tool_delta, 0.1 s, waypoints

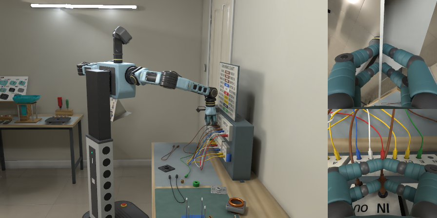R 299 489 1778, 5 100 0, -3 0 100, 0, tips 19 -5 109, 19 7 109, -19 9 108, -19 -10 108. L -468 353 2551, -20 97 -15, 78 25 58, 0, tips 19 4 129, 19 -9 129, -19 -9 130, -19 3 129. Base. Camera 713, 0 21 98, 100 -1 0

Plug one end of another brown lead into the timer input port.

R491500500500499498501t500506495i500490492m500492494r500508494 L500500499500500500500t500482489i500533475m500538469r501466473 B500501500
